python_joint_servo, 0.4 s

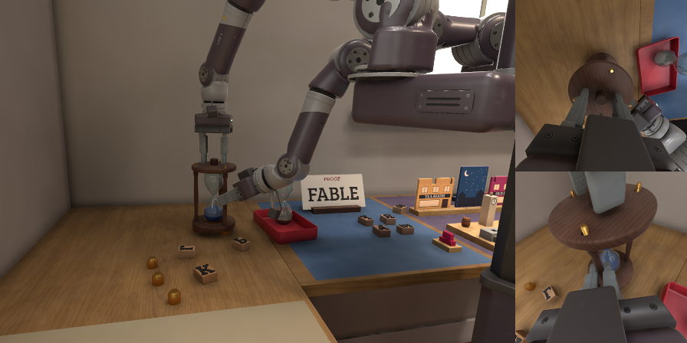R joints -56 87 15 59 40 -44 -14, 475 249 106, 79 36 -50, 41 -91 0, 12. L joints 8 55 11 80 0 33 -52, 524 256 211, 0 0 -100, -69 -72 0, 45. Torso joints 898. Base. Camera -255 704 365, 77 -60 -21, -61 -79 3
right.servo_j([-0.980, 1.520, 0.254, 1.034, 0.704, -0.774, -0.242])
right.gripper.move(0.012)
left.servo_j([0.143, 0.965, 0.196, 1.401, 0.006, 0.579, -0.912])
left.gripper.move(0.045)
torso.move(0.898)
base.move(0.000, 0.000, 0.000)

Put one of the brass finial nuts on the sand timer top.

right.servo_j([-0.978, 1.527, 0.249, 1.026, 0.704, -0.768, -0.245])
right.gripper.move(0.000)
left.servo_j([0.212, 0.851, 0.198, 1.482, 0.009, 0.607, -0.849])
